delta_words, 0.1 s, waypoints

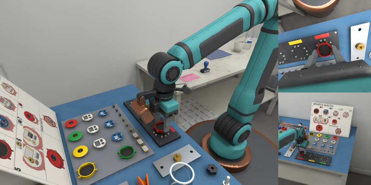R 70 451 500, 0 100 0, 48 0 -88, 49. Camera 1302, -2 53 85, 100 3 0

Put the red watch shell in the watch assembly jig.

R down 5 tipaway 0 close 3
